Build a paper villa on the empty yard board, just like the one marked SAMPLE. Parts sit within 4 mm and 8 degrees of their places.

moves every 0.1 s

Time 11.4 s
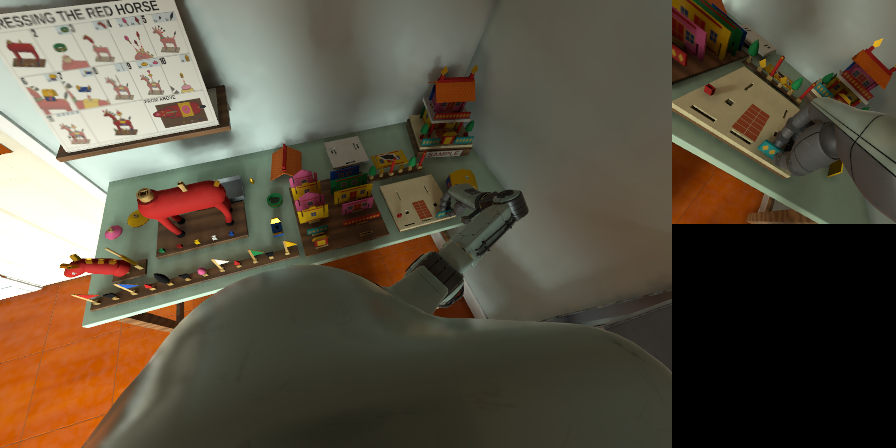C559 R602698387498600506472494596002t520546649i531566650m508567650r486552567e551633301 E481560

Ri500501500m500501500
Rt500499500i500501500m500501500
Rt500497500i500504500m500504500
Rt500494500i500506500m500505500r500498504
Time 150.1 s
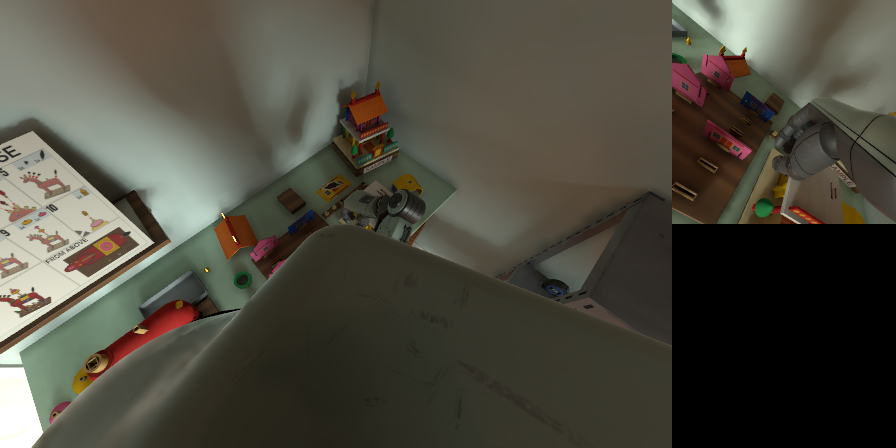C560 R513684364496600505429494570014t520540649i530573650m508573649r486548579e502659273 E434561

R453501477
R453501477500500501500
R453501477
R453501478500501501500
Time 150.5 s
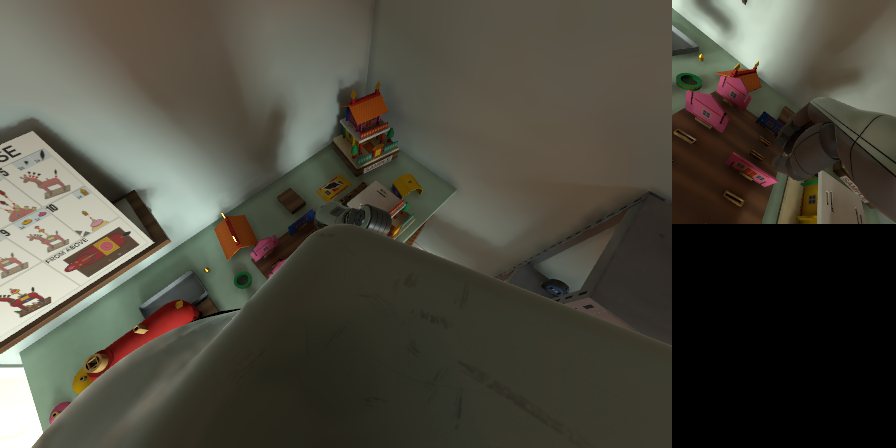C560 R490685353496600505430494571014t520540649i530573650m508573649r486548579e492663259 E434561

R453502477
R453502477
R453502477501501501500
R453502478
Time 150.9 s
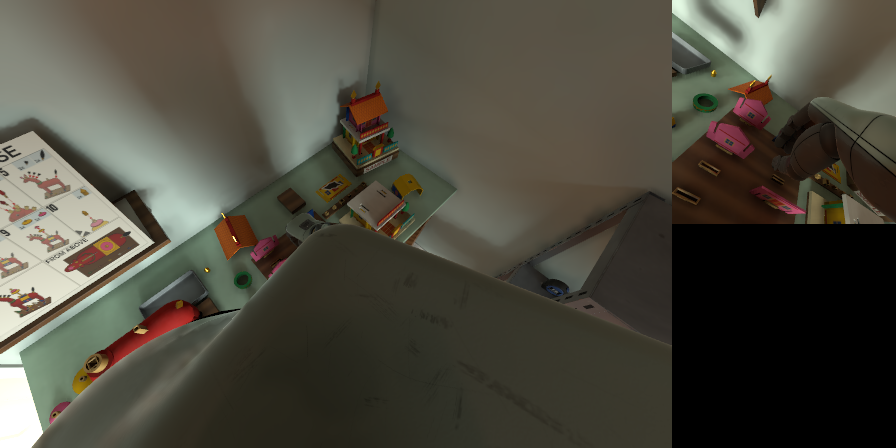C560 R469685342496600505431494572014t520540649i530573650m508573649r486548579e487663244 E434561

R454504478
R456507479
R467511484
R481513491
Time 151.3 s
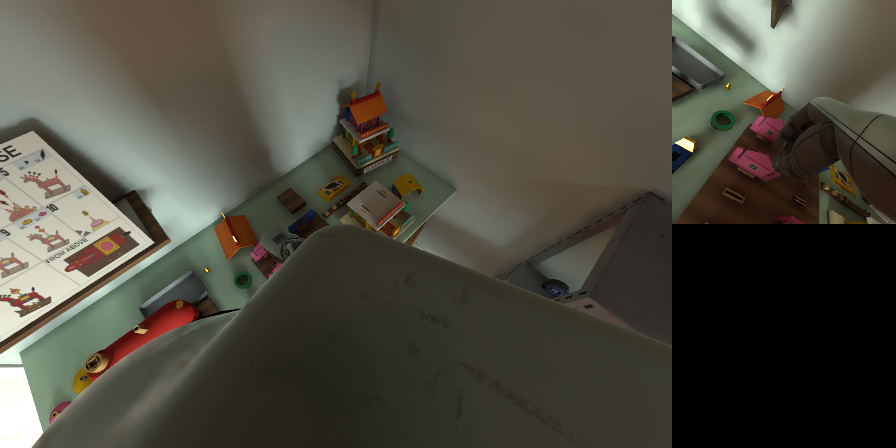C560 R453689335496600505431494572014t520540649i530573650m508573649r486548579e489662233 E434561

R492510496
R498504499
hold
hold
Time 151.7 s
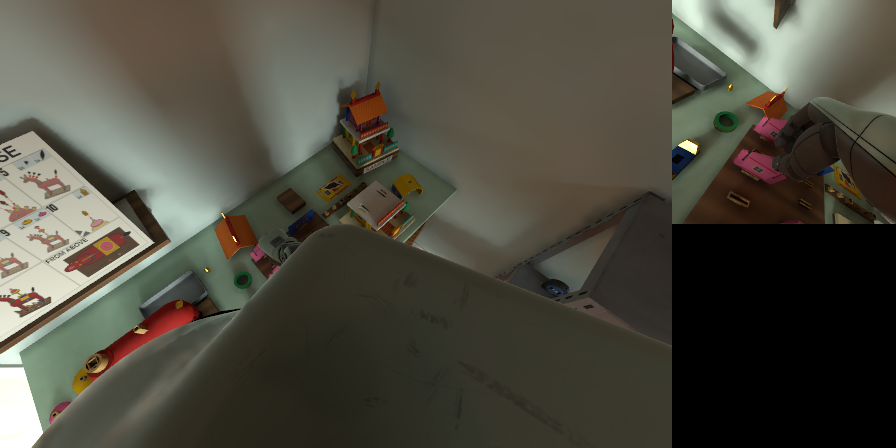C560 R452691334496600505431493572014t520540649i530573650m508573649r486548579e490662231 E434561

R500509500
R500518499500500501500t500502500i501499500m500499500
R500521499t500505500i501496500m500496500
R501519499t500505500i500495500
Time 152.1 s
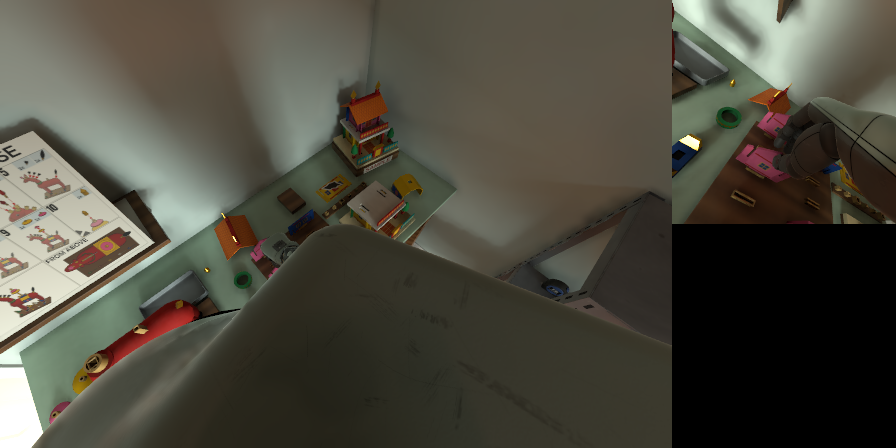C560 R452698334495600505431493572009t520543649i531570650m508571650r486548579e490662229 E434561

R500512499500500500500t500505500i500495500m500496500
Rt500505500i500495500m500496500
Rt500505500i500495500m500496500
Rt500500499i500499500m500495500
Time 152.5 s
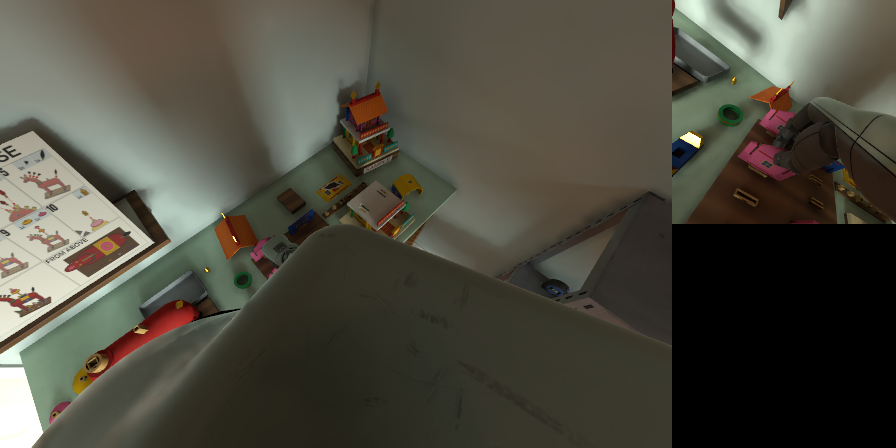C560 R452700333495600505431493572001t520546650i531566651m508567650r486548579e490662228 E434561

Rt500505498i499498499m500499499
Rt501511496i499495498m500497498r500501498
R501498500t501517494i498493497m499496497r500500496
R501487501i498492497m499494497
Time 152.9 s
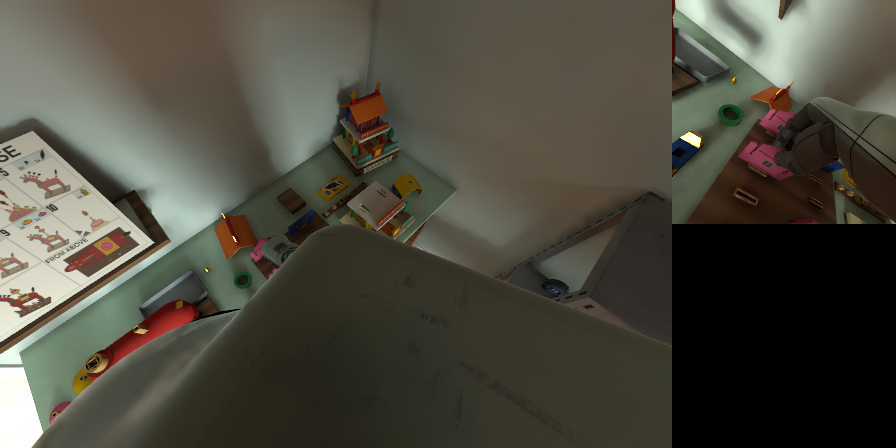C560 R452700333495600505431493572000t520547648i531565650m508566649r486549577e490662228 E434561

R503475503r500500497
R515470512t502515495r500500497
R528471522r500500497
R534476527499505500500r500501497
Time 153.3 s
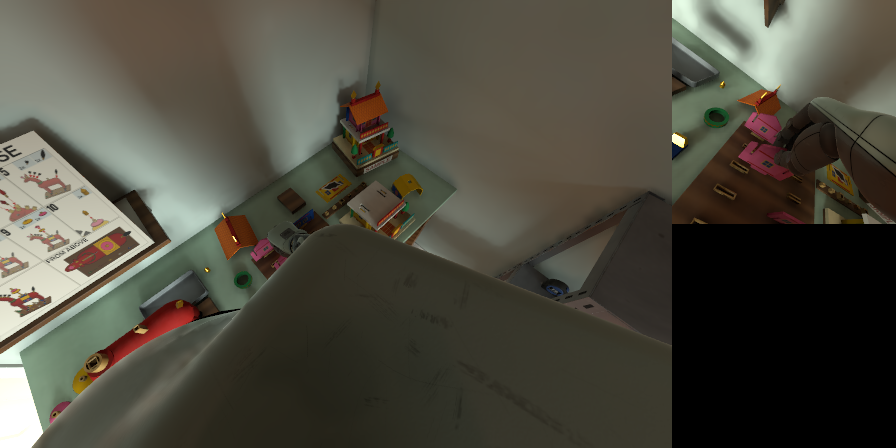C560 R458688339494600506431492572000t519548648i531565650m508566649r486548573e488663236 E434561

R535483527499511500500r500501497
R533487525500519500500
R531489524500526499500r500501497
R533489526500528499500
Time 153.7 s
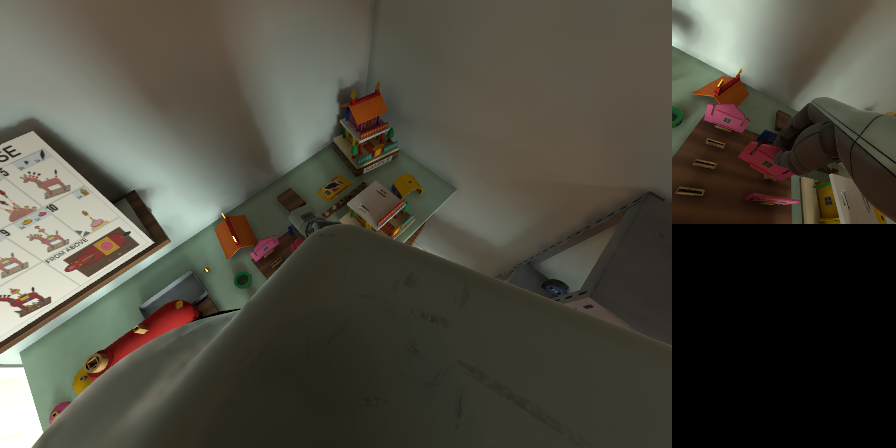C560 R474681351496600506458493590000t519548648i531565650m508566649r486550569e487663245 E434561

R536490529500528499500
R539490531500526499500r500502499
R541489532500523499500
R541489533501521499500
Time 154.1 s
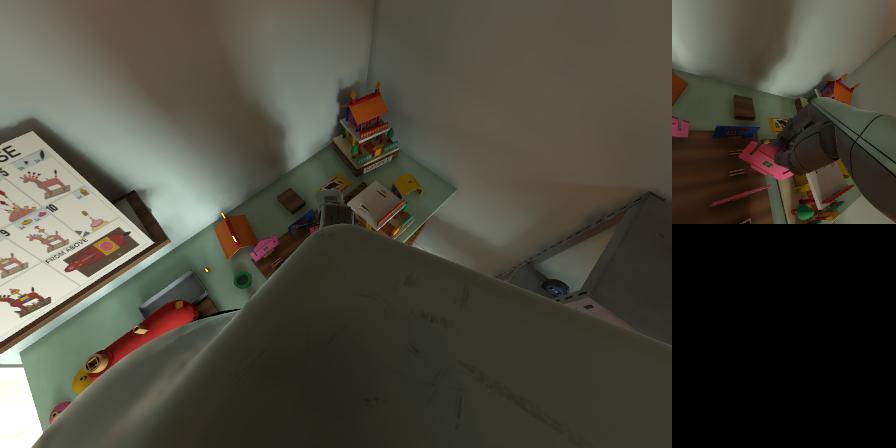C560 R492676365498600507494493600000t519548648i531565650m508566649r486552568e489663255 E434561

R541489533501521499500
R542489532500521499500
R541489532500521499500
R539490531500523499500
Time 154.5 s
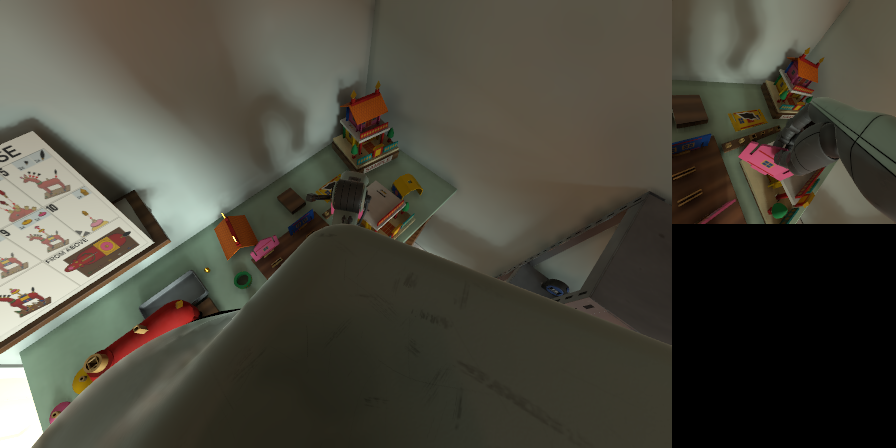C560 R509672379500600507525494597000t519548648i531565650m508566649r486552568e492661270 E434561

R536490529501526499500
R532491526501528499500
R529493523500528499500
R529494524500525499500
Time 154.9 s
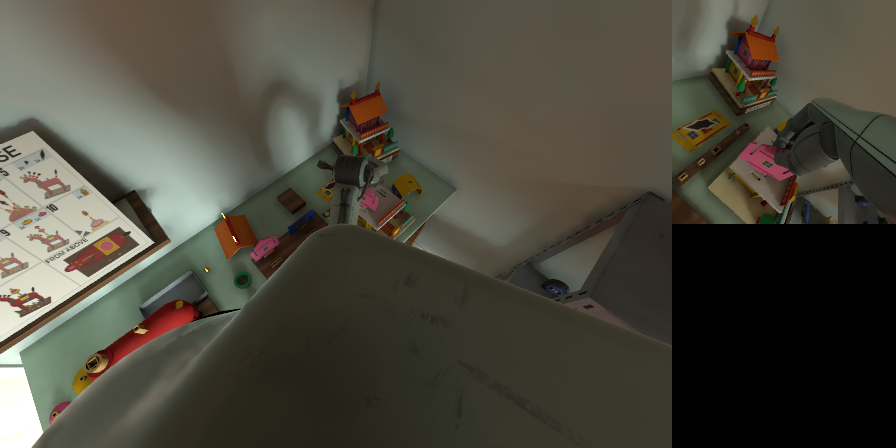C560 R524668390503600506561494579000t519548648i531565650m508566649r486552568e494656285 E434561

R532495526500520498500
R537498529500512498500
R538501530
R528509522
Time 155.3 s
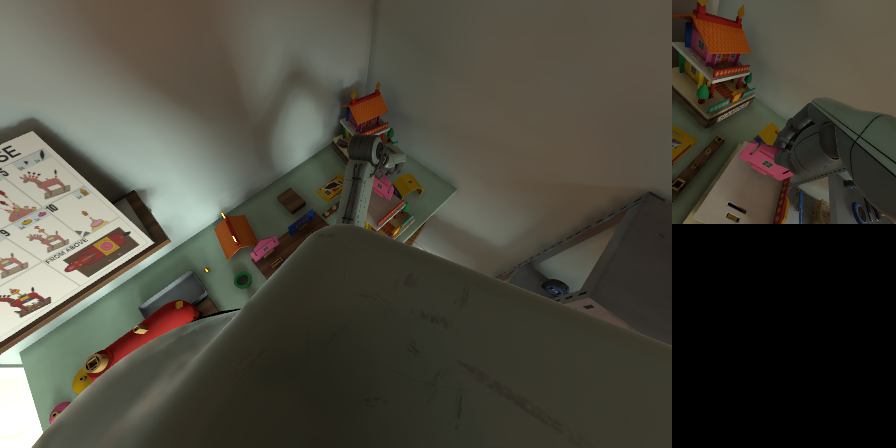C560 R537668401504600505572494569000t519548648i531565650m508566649r486552568e499649298 E434561

R516515512
R506512505
hold
R500500500501500500500
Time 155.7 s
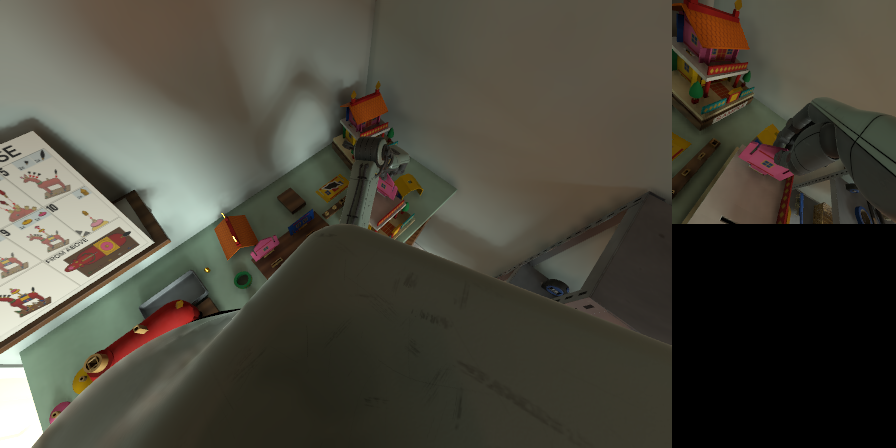C560 R542672404505600505572493569000t519548648i531565650m508566649r486552568e501648300 E434561

hold
hold
R500501499
R499502499501501499500
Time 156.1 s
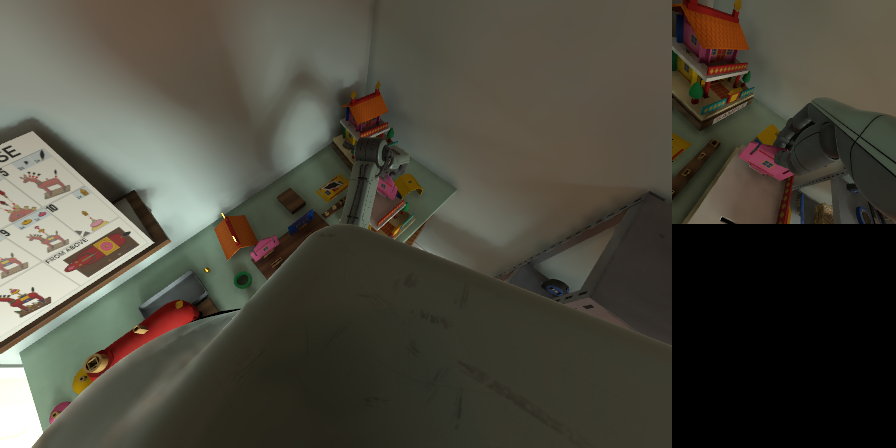C560 R542672404505600506572493569000t519548648i531565650m508566649r486552568e501649299 E434561

R499504500
R500505500501501500500
R500506500
R500506500
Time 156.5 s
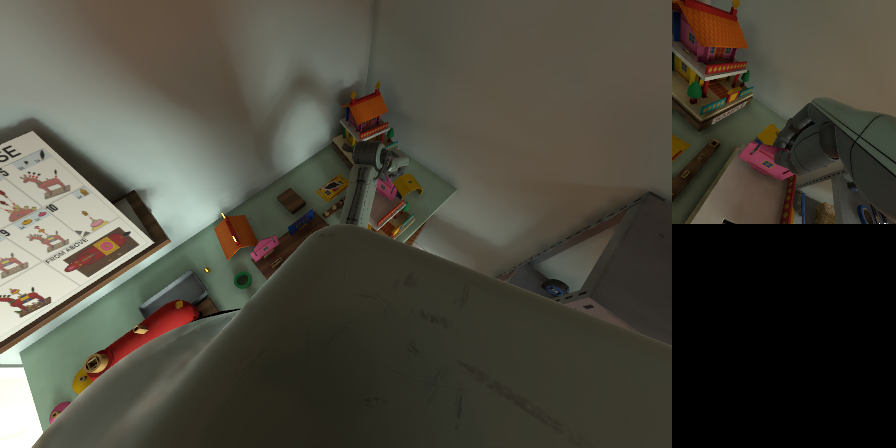C560 R541674404505600507573492568000t519548648i531565650m508566649r486552568e500649298 E434561

R500506500
R500505500
R500505500
hold
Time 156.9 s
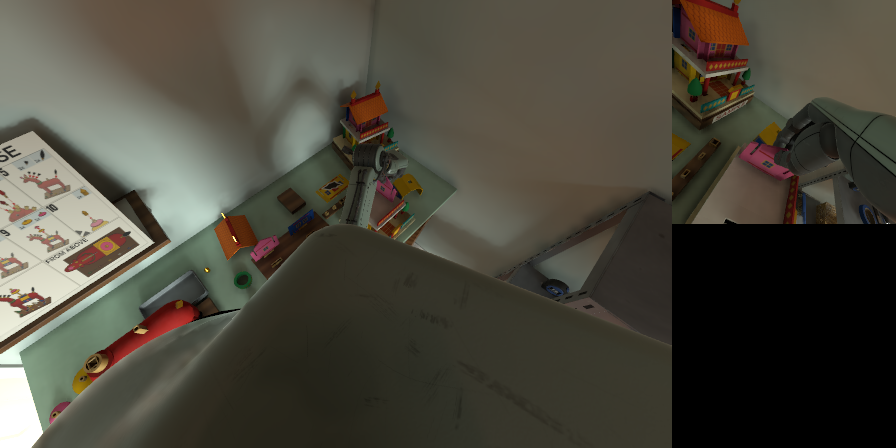C560 R542677405505600507573491568000t519548648i531565650m508566649r486552568e500650298 E434561

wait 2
Rt501507498i499496499m500497499
R500500499t501500500i500499500m500499500
Rt500499500i500501500m500501500
R500500500
Rt500500499i500501500m500501500
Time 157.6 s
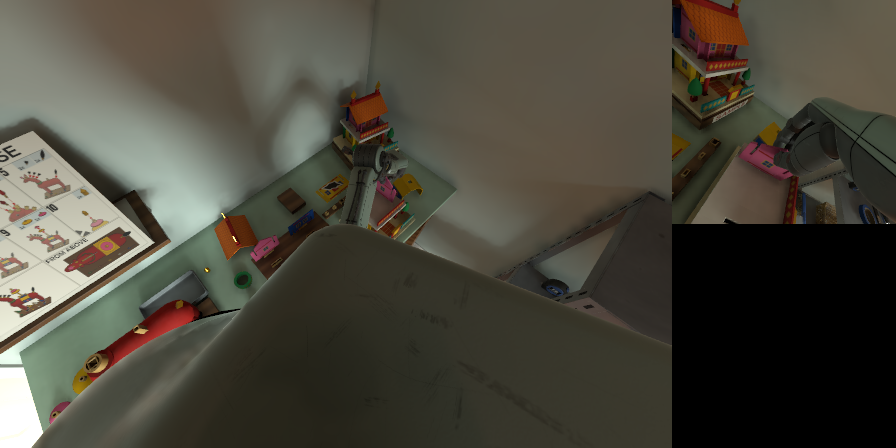C560 R541676404505600507573491568002t519546649i531567650m508567650r486552568e500650298 E434561

Rt500499500i500501500m500502500
Rt500495500i500506500m500505500r500500501
Rt500494500m500505500r500498505
Rm500503500r500499506
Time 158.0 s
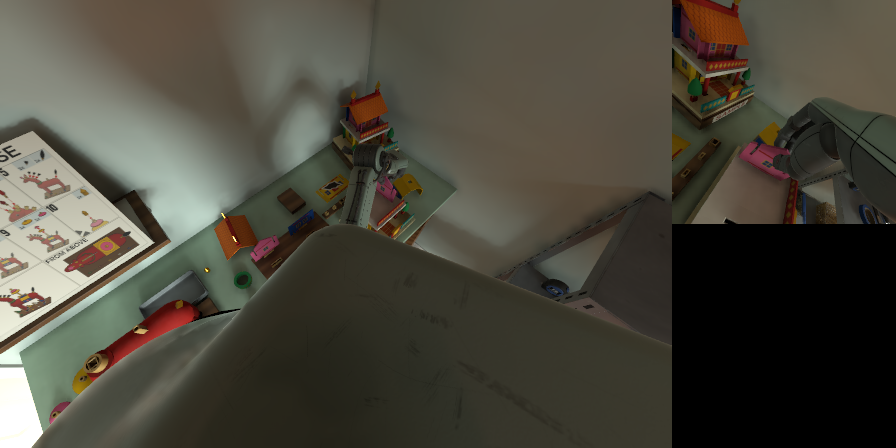C560 R541676404505600507573492568011t519542648i531572650m508572650r486551569e500650298 E434561

R500497500t500498500r500499506
R500487500r500499506
R497476499r500498505
R482477491500499500500r500498504
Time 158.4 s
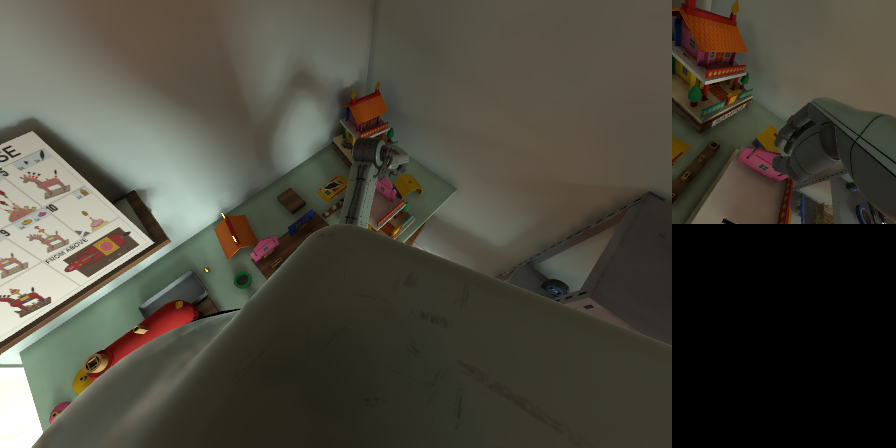C560 R540669404505600507573491568014t519540648i531573650m508573650r486549578e500649299 E434561

R467485484500496500500
R462495482499486500500
R464502483499477500500
R461507481499476500500
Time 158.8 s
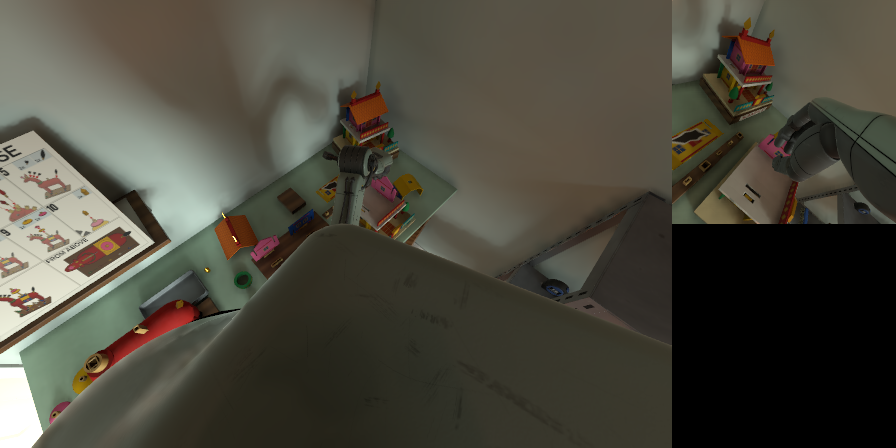C560 R524668396504600508555491583014t519540648i531573650m508573650r486548580e496654291 E434561

R456509479499478500500
R452509478499479500500
R450510477500479501500
R451510477500479501500
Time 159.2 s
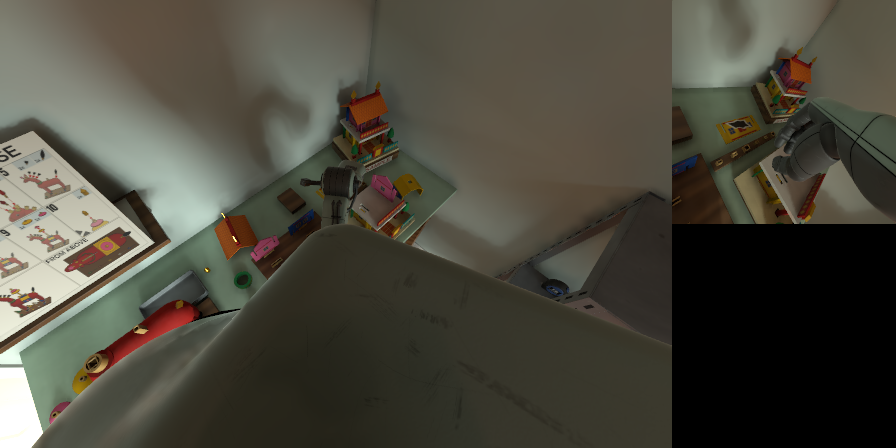C560 R506671388503600509530491595014t519540648i531573650m508573650r486548580e491659278 E434561

R452510477499479501500
R451510477499479501500
R451510477499479501500
R451510477499479501500
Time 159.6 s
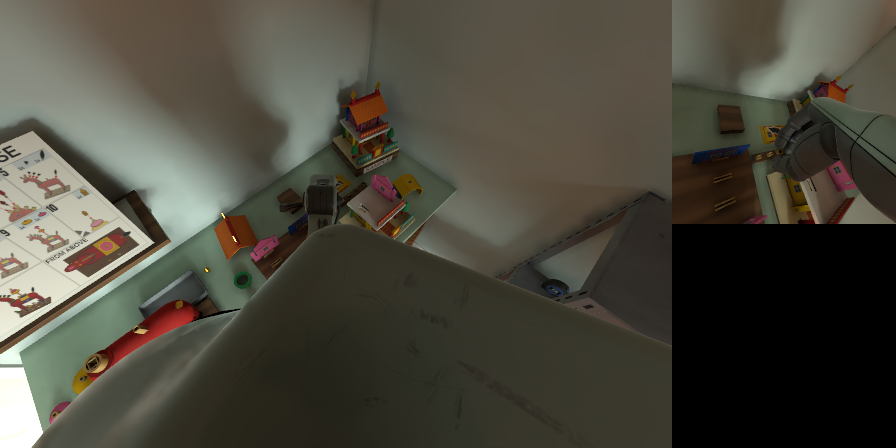C560 R482676376500600508495492600014t519540648i531573650m508573650r486548580e488662267 E434561

R451510477499479501500
R451510477500480501500
R451509477500480501500
R451510477499479500500
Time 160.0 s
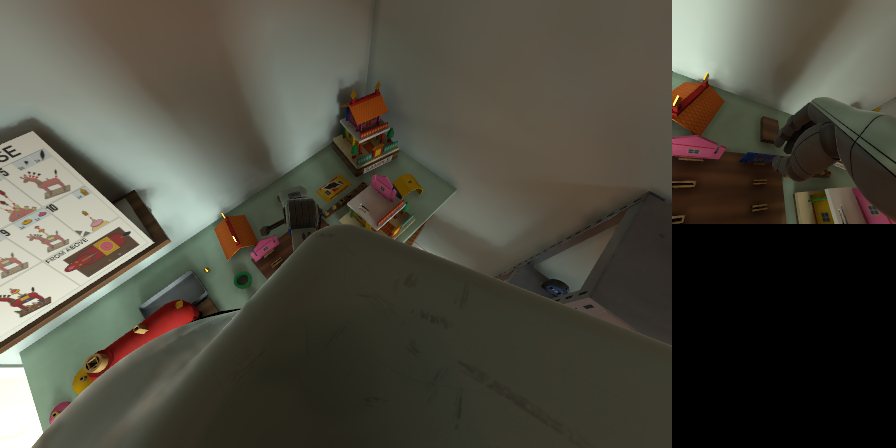C560 R461680366498600508465492593014t519540648i531573650m508573650r486548580e487663259 E434561

R453510478499478500500
R460508482499476501500
R467507485499475501500
R467509485499481501500
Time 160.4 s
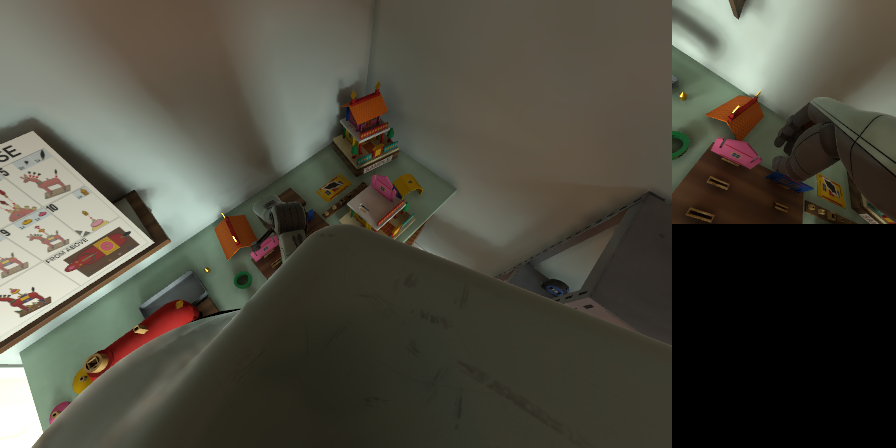C560 R444683358497600506436493576014t519540648i531573650m508573650r486548580e486663258 E434561

R464513483499490501500
R470518486499496501500
R482519491
R493512496
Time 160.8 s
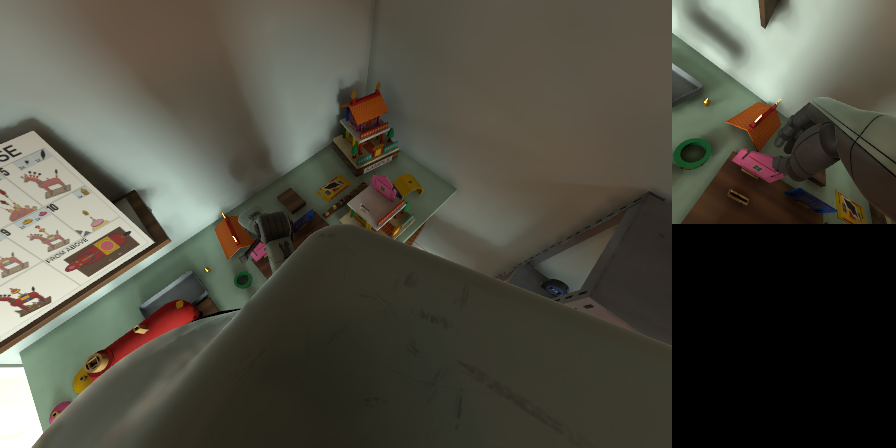C560 R434690353496600505431494572014t519540648i531573650m508573650r486548580e486663255 E434561

hold
hold
hold
R499509500501499500500
